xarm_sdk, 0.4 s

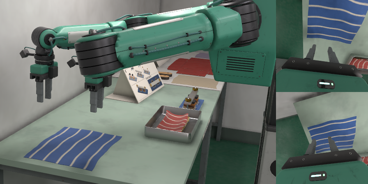R 701 126 192, 0 2 -100, -8 -100 -2, 43. L 502 140 187, 0 0 -100, -6 -100 0, 43. Base. Camera 80 1418 614, 21 -94 -26, -97 -23 6
right.set_servo_cartesian([701.4, 125.6, 191.6, -179.1, 0.2, -4.6])
right.set_gripper_position(332)
left.set_servo_cartesian([501.7, 140.4, 187.4, 179.7, -0.1, -3.6])
left.set_gripper_position(333)
base.move(0.0, 0.0, 0.0)

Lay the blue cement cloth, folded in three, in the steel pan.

right.set_servo_cartesian([701.7, 125.4, 154.1, -179.1, 0.2, -4.6])
left.set_servo_cartesian([502.0, 140.5, 149.9, 179.7, -0.1, -3.6])
base.move(0.0, 0.1, 0.0)
